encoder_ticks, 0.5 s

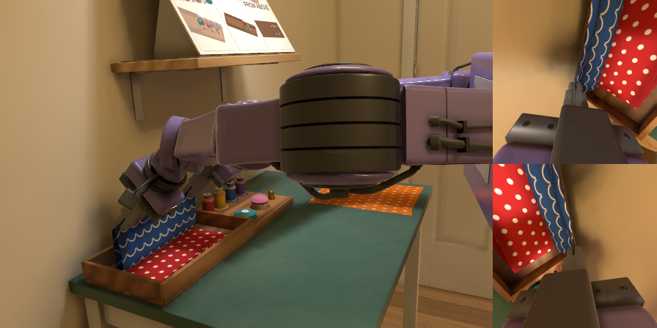R joints 88 10 87 77 -109 -93 20, 668 0 109, 71 -12 -70, 69 -11 72, 2. L joints 100 43 71 90 -104 -51 -23, 701 187 108, 71 -13 -70, -69 11 -72, 2. Torso joints 648. Base. Camera 252 758 373, 34 -91 -24, -94 -34 -5
3054,2167,3040,2922,812,995,2275,2,3191,2538,2858,3068,860,1466,1784,2,648,0,0,2048

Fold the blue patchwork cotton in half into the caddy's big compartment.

3050,2174,3031,2947,826,983,2297,0,3192,2552,2847,3095,860,1456,1796,0,648,0,0,2048
